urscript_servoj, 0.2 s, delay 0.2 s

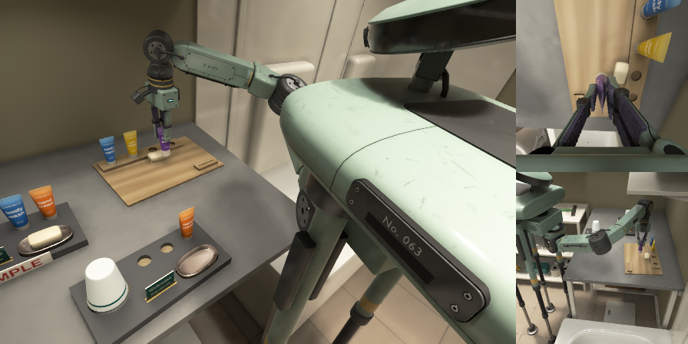R joints 16 109 -78 87 -72 102 -37, 685 268 970, 1 0 -100, 93 37 1, 15. Torso joints 589. Base. Camera -92 371 1408, 70 -41 -58, -40 -90 14
servoj([0.2825, 1.8960, -1.3604, 1.5264, -1.2584, 1.7834, -0.6418])
rq_move(222)
set_torso([0.589])
set_base([0.000, 0.000, 0.0000])

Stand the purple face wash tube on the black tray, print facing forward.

servoj([0.2666, 1.9285, -1.3084, 1.7496, -1.1668, 1.7495, -0.3859])
rq_move(233)
